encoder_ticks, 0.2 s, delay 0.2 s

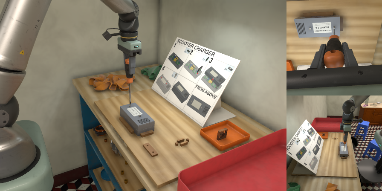R joints -11 25 18 98 -9 58 29, 507 216 1034, 0 0 -100, -5 100 0, 32. Torso joints 534. Camera 119 -633 1391, 42 79 -45, 88 -47 1
1923,2331,2251,3163,1948,2713,2376,32,534

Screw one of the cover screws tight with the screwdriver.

2025,2350,2390,3163,1876,2724,1868,22,534
